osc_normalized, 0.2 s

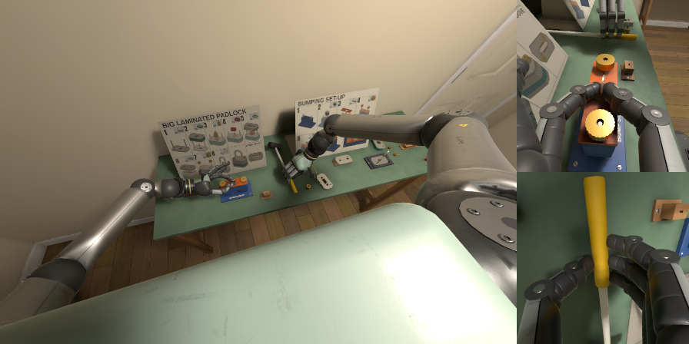R 464 -278 888, -8 46 -89, -4 89 46, 12, tips 0 -18 145, 23 12 146, 0 12 146, -23 12 145. L 482 -3 953, 1 -95 -31, -100 0 -4, 0, tips 0 8 145, 23 -82 143, 0 -8 147, -23 -91 139. Base. Head -16 58. Camera 121 -21 1599, 50 -15 -85, -28 -96 0

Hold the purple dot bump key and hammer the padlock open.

[0.002, 0.037, -0.022, -0.233, 0.015, -0.013, 1.00, 0.000, 0.000, 0.000, 0.000, 0.000, 0.000, 0.000, 0.000, 0.000, 0.000, 0.000, 0.000, 0.000, 0.000, 0.000, 0.000, 0.000, 0.000, 1.00, 0.000, 0.000, 0.000, 0.000, 0.000, 0.000, 0.000, 0.000, 0.000, 0.000, 0.000, 0.000, 0.000, 0.000, 0.000, 0.000, 0.000]
